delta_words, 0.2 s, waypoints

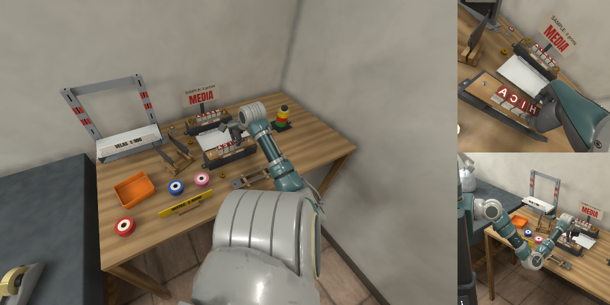R 29 564 597, 7 100 -1, -44 4 90, 10, tips 15 29 124, 15 63 125, 6 45 62, -10 43 56, -22 42 51. Base. Head -72 47. Camera 1446, 0 73 69, 100 0 0

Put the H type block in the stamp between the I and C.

R right 2 down 4 tipleft 4 close 10t502515496i502487496m500500500r500500500l500500500 B500500500 E500500
